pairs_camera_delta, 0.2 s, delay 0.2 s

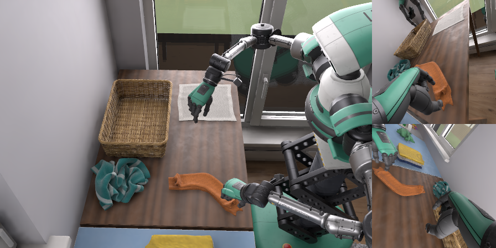R 58 -28 1370, -6 74 67, -66 48 -58, 25, tips 15 19 124, 15 75 126, 6 43 74, -10 40 66, -21 39 60. L 173 268 1249, -4 66 75, 60 61 -51, 28, tips 15 -18 124, 15 -77 126, 6 -44 74, -10 -40 66, -21 -39 60. Base. Camera 1141, 0 -69 -72

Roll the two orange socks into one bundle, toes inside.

R: position x=+0 y=+0 z=+0 thumb thumb_x=+0 thumb_y=+0 thumb_z=+0 index index_x=+0 index_y=+0 index_z=+0 middle middle_x=+0 middle_y=+0 middle_z=+0 ring ring_x=+0 ring_y=+0 ring_z=+0 little little_x=+0 little_y=+0 little_z=+0 | L: position x=+0 y=+14 z=+12 rotation rx=-0.1 ry=-0.2 rz=-0.1 grip=+1 thumb thumb_x=+0 thumb_y=+1 thumb_z=+0 index index_x=+0 index_y=+0 index_z=+0 middle middle_x=+0 middle_y=+0 middle_z=+0 ring ring_x=+0 ring_y=+0 ring_z=+0 little little_x=+1 little_y=+0 little_z=-1 | base forward=+0 left=+0 turn_left=+0.0
